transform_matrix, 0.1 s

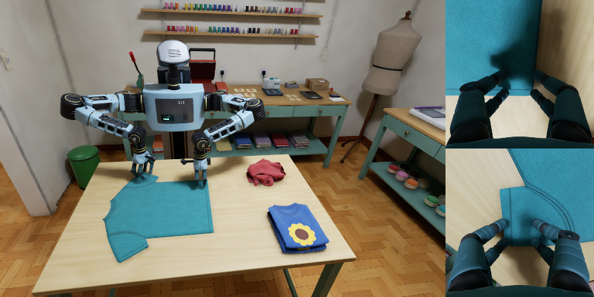R 326 -167 27, 0 0 -100, 85 -52 0, 37, tips 19 -27 131, 19 27 131, -19 27 131, -19 -27 131. L 403 114 27, 0 0 -100, -100 1 0, 38, tips 19 27 131, 19 -27 131, -19 -27 131, -19 27 131. Base. Camera 1333 63 788, -84 14 -53, 14 99 4
right matrix: 0.523 0.852 0.000 0.326 0.852 -0.523 -0.002 -0.167 -0.001 0.001 -1.000 0.027; gripper: 0.037; thumb: 0.019 -0.027 0.131; index: 0.019 0.027 0.131; middle: -0.019 0.027 0.131; ring: -0.019 -0.027 0.131
left matrix: -0.014 -1.000 0.001 0.403 -1.000 0.014 -0.002 0.114 0.002 -0.001 -1.000 0.027; gripper: 0.038; thumb: 0.019 0.027 0.131; index: 0.019 -0.027 0.131; middle: -0.019 -0.027 0.131; ring: -0.019 0.027 0.131
base: 0.000 0.000 0.000

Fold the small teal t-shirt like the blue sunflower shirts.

right matrix: 0.523 0.852 0.001 0.327 0.852 -0.523 0.000 -0.167 0.001 0.001 -1.000 0.021; gripper: 0.038; index: 0.019 0.027 0.132; middle: -0.019 0.027 0.132; ring: -0.019 -0.027 0.132
left matrix: -0.014 -1.000 0.001 0.403 -1.000 0.014 -0.002 0.115 0.002 -0.001 -1.000 0.020; gripper: 0.037
